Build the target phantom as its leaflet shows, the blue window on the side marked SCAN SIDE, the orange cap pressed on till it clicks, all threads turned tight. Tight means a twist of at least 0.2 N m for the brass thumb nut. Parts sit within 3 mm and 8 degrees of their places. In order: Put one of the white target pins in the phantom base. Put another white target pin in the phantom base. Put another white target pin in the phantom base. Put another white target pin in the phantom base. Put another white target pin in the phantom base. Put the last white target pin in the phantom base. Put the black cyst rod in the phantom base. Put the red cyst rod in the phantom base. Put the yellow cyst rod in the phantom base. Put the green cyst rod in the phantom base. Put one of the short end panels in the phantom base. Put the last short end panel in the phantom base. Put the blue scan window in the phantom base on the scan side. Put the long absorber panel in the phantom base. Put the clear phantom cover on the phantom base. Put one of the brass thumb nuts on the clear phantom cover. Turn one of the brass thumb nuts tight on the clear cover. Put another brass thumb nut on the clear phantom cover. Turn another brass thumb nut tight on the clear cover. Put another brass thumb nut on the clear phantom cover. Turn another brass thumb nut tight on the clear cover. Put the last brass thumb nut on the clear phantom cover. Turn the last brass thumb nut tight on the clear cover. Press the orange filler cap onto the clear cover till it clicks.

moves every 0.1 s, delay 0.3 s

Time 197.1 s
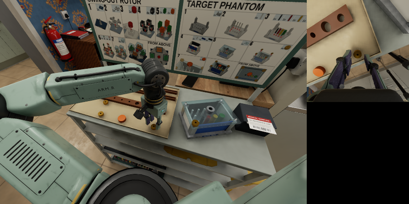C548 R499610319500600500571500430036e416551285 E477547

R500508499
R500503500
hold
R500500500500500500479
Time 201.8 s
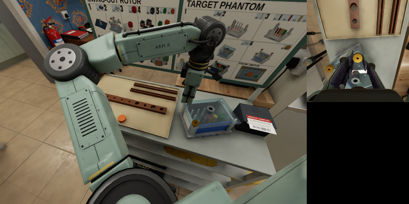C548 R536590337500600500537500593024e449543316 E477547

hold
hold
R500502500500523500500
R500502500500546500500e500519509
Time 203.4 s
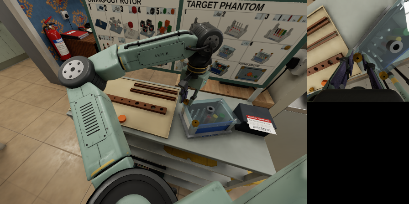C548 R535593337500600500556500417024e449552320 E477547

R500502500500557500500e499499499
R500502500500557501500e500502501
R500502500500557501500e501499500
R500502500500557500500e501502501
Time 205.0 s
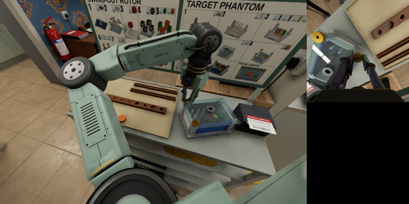C548 R535593338500600500447500585024e449554321 E477547

R500501500500500500510
R500501500500496500500
R500501500500477500500e499490496
R500501500500456500500
R500501499500445500500e498477489
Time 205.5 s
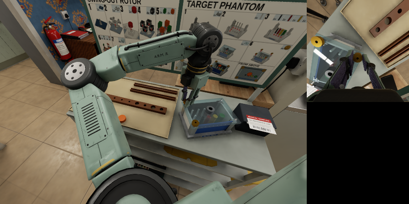C548 R535593337500600500449500586024e449554321 E477547

R500501499500445500500
R500499500500444500500
R499499500500443500500e499491496
R500499500500444500500e501502502
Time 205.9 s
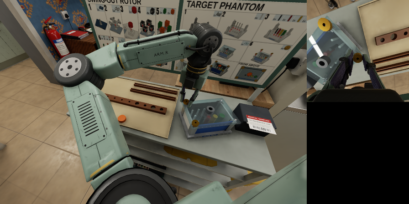C548 R535593337500600500408500539033e448545317 E477547

R500500500500443500500e500503502
R500500500500443500500e500503501
R500500499500444500500
R501500499500444500500e500499500
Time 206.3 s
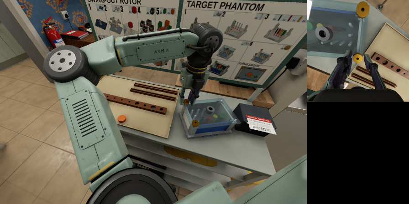C548 R535593337500600500409500459034e448544316 E477547

R500499500500445500500e500504502
R500500500500443500500e500502501
R500500500500444500500e500500500
R501500500500444500500e500497499
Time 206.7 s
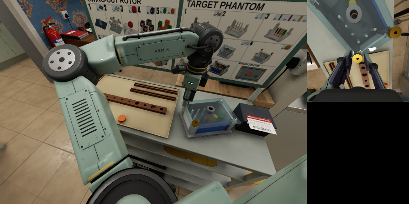C548 R535593337500600500459500409034e448543316 E477547

R501500500500445500500e500502501
R500500501500444500500e500502501
R500500501500443500500e500502501
R500500500500443500500e500497499
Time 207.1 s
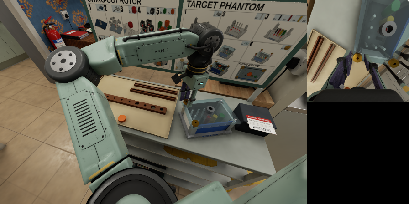C548 R535593337500600500549500413034e448544316 E477547

R500500500500445500500e500500500
R500500500500444500500e500503501
R500500500500445500500e500500500
R500500500500443500500e500499500
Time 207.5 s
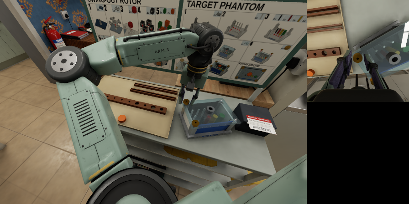C548 R536593337500600500598500478034e448544316 E477547

R500500500500443500500e500498499
R500500501500445500500e500503501
R500500501500447500481
R500500500500466500500e500496498
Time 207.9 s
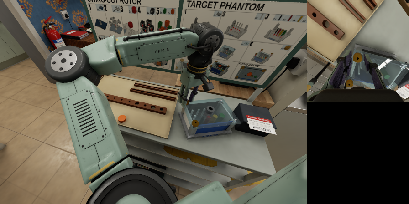C548 R535593337500600500583500556034e448544316 E477547

R500501499501491500500
R500501500500521500500
R500501500500544500500
R500501500500555500500e502523511
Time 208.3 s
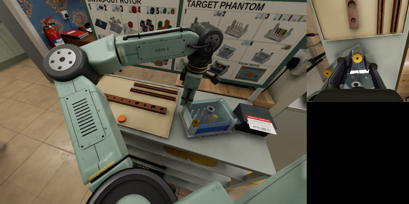C548 R535593337500600500537500593030e449543316 E477547

R500501500500556500500
R500501500500557500500e501509504
R500501500500556500500e501503501
R500501499500557500500e500498499
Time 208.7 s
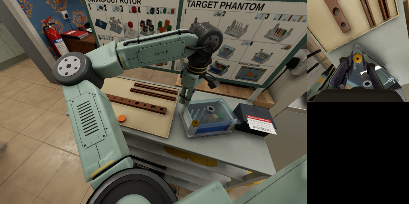C548 R535593337500600500584500554024e449552320 E477547

R500501499500557500500e502501501
R500501499500557500500e500497499
R500501500500558501500e500502501
R500501500500557501500e500497499
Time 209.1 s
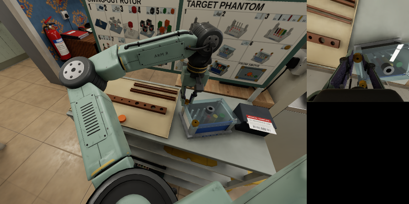C548 R536593337500600500599500485024e449552320 E477547

R500501500500555500500e500503501
R500501500500556500500e499499499
R500501500500556500500e500502501
R500501500500557500500e499498499
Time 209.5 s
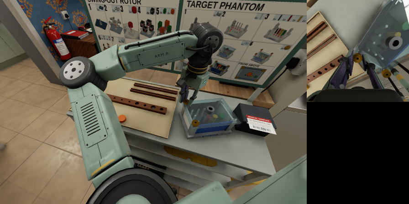C548 R536593337500600500546500411024e449552320 E477547

R500501500500556500500e500503501
R500501500500555500500e500499499
R500501501500556500500e500503501
R500501501500558500500e499498499
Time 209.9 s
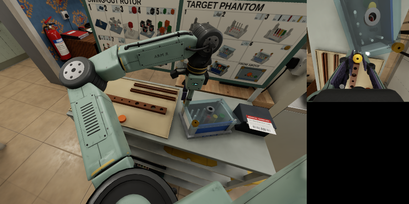C548 R535593337500600500465500406024e449553320 E477547

R500501501500557500500e500500500
R500501501500556500500e500498499
R500501501500555500500e501502501
R500501501500557500500e501499500
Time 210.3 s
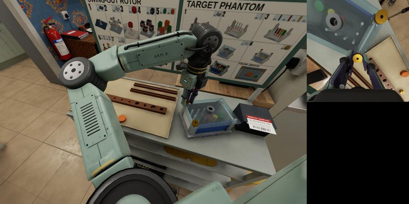C548 R535593337500600500407500463024e449552320 E477547

R501501501500557500500e501503502
R501501500500556500500e502508504
R501501500500553500500e501502501
R501501500500532500500
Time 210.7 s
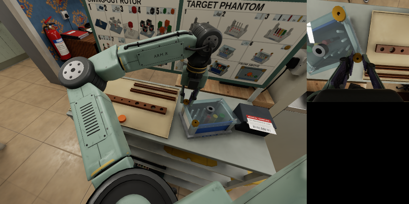C548 R535593337500600500410500543024e449553320 E477547

R500501500500512500500
hold
hold
R501500500500500500510
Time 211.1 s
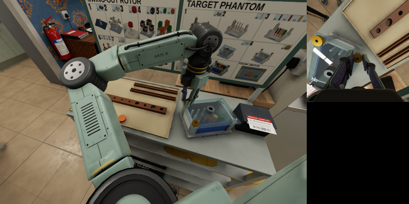C548 R535593337500600500450500587024e449554321 E477547

R501500500500496500500
R500500500500476500500e498488495
R499499500500456500500
R500499500500446500500e498476489
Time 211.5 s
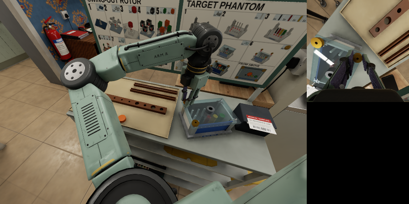C548 R535593337500600500451500587025e449554321 E477547

R500500500500444500500
R500500499500443500500e499488494
R500500499500444500500e500496498
R500500500500444500500e500501500
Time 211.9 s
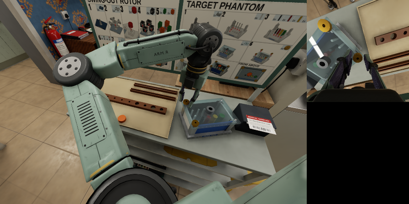C548 R535593337500600500408500540035e448545317 E477547

R500500500500444500500e499503501
R500500500500443500500e500500500
R500500500500443500500e500499500
R500500500500443500500e500498499
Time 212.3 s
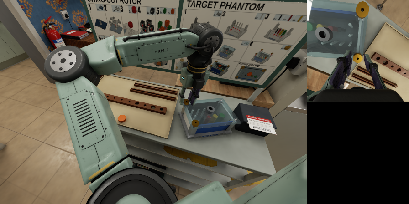C548 R535593337500600500408500460035e448544316 E477547

R501500500500444500500e500503502
R500500500500443500500
R500500500500444500500e500500500
R500499500500444500500e501501500
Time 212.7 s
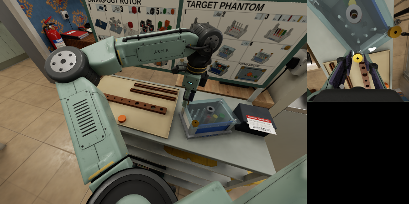C548 R535593337500600500458500409035e448544316 E477547

R501500500500444500500e501503502
R500500500500444500500e501497499
R500500500500443500500e500499500
R500500500500443500500e500502501
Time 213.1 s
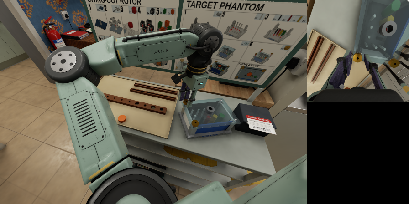C548 R535593337500600500539500408035e448544316 E477547

R501500500500444500500e500500500
R500500500500443500500e501504502
R500500500500444500500
R500501501500444500500e500500500
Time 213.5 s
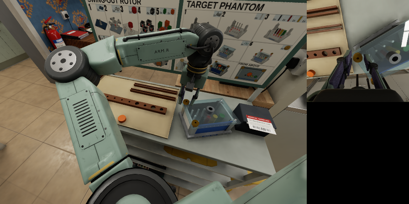C548 R536593337500600500597500477035e449544316 E477547

R500500501500443500500e500500500
R500500500500444500500e499503501
R499500500500447500481
R500500500500467500500
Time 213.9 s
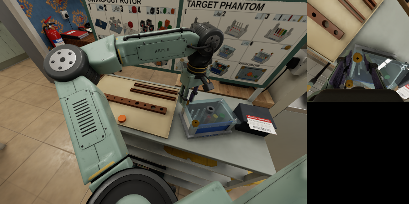C548 R535593337500600500588500548035e449543316 E477547

R500501500500491500500
R500501500500521500500
R500501500500544500500
R500501500500555500500
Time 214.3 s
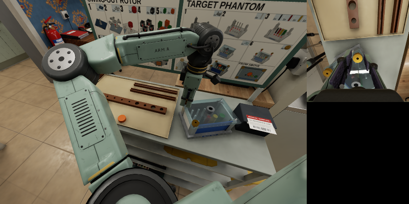C548 R535593337500600500536500593027e449542315 E477547

R500501500500556500500e502522510
R500501500500558500500e501511505
R500501500500557500500e500504502
R500501500500557500500e500500500
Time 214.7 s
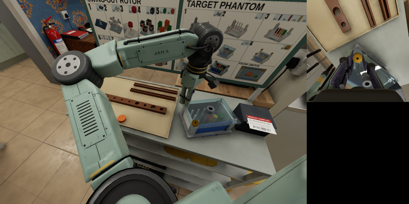C548 R535593337500600500577500564025e449549319 E477547

R500501500500557500500e500501500
R500501500500556500500e499499499
R500501500500557500500e500501500
R500501500500556500500e500500500
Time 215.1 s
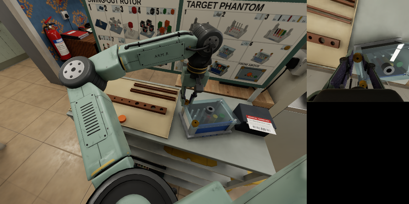C548 R536593337500600500597500475024e449552320 E477547

R500501500500556500500e500502501
R500501500500557500500e500499500
R500501500500556500500e500501500
R500501500500556500500e500499499
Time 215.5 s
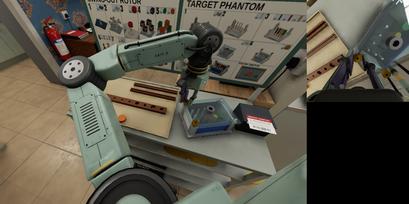C548 R535593337500600500546500411024e449552320 E477547

R500501500500556500500e500501500
R500501500500556500500e500500500
R500501500500556500500e500502501
R500501500500557500500e500499500
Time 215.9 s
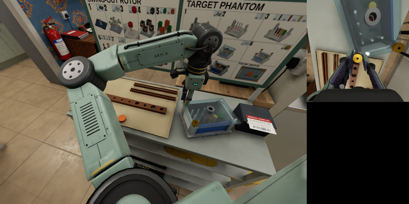C548 R535593337500600500475500403024e449552320 E477547

R500501500500556500500e500500500
R500501500500557500500e499499499
R500501500500557500500e501502501
R501501500500556500500e501499500
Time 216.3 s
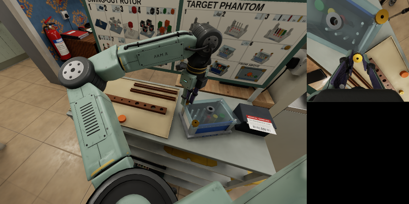C548 R535593337500600500412500452024e449552320 E477547

R501501500500555500500e501501501
R501501500500557500500e502509504
R500501500500554500500
R500501500500533500500
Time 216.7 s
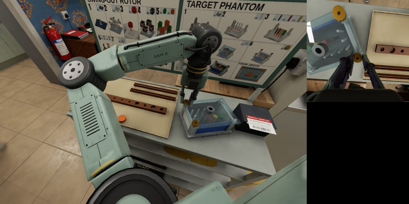C548 R535593337500600500409500542024e449552320 E477547

hold
R500501500500502500500
hold
hold
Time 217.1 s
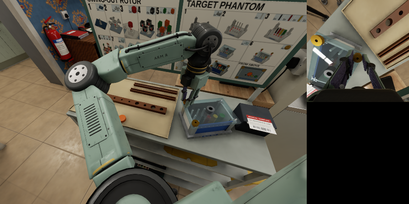C548 R535593337500600500450500586024e450557322 E477547

R500500500500499500510
R500500500500496500500
R500500500500477500500e497488495
R500500500500456500500
